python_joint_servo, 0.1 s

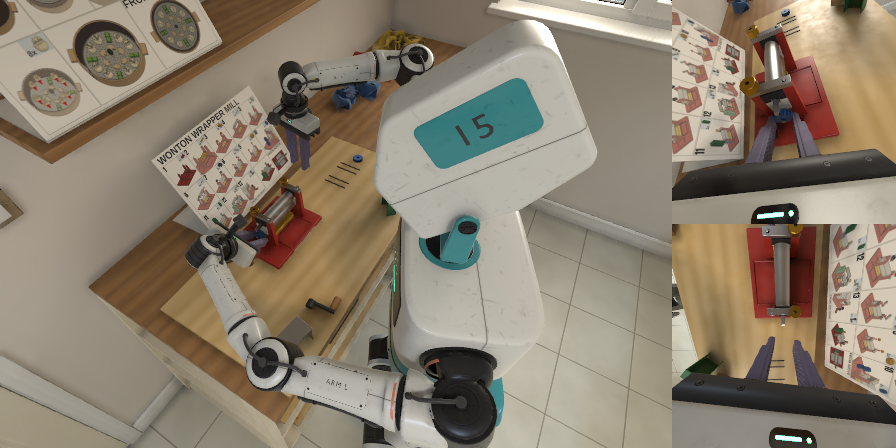R joints -26 117 31 98 -66 88 145, 419 -423 1048, 0 0 -100, 83 -56 0, 34. L joints 75 -8 -74 44 -74 66 102, 512 -219 929, -16 -71 -69, -89 41 -21, 31. Torso joints 353. Base. Camera 214 401 1773, 8 -64 -77, -99 -12 0
right.servo_j([-0.452, 2.049, 0.533, 1.709, -1.145, 1.542, 2.527])
right.gripper.move(0.034)
left.servo_j([1.313, -0.136, -1.288, 0.775, -1.286, 1.146, 1.777])
left.gripper.move(0.031)
torso.move(0.353)
base.move(0.000, 0.000, 0.000)

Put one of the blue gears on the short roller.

left.servo_j([1.322, -0.159, -1.292, 0.745, -1.283, 1.159, 1.795])
left.gripper.move(0.021)
